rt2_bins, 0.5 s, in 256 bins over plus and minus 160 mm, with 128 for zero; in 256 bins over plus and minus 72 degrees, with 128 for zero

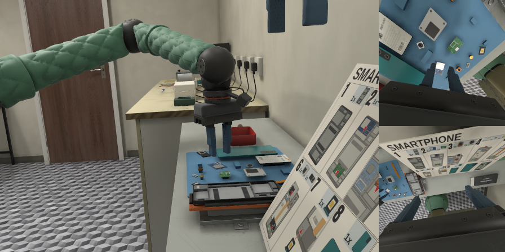R 772 -299 1176, 0 0 -100, 0 -100 0, 110. L 736 126 905, 0 1 -100, -91 -42 0, 30. Camera 643 -676 1147, 3 98 -22, 100 -4 -6

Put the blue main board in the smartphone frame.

0 128 128 128 128 128 128 0 126 136 124 127 128 126 185
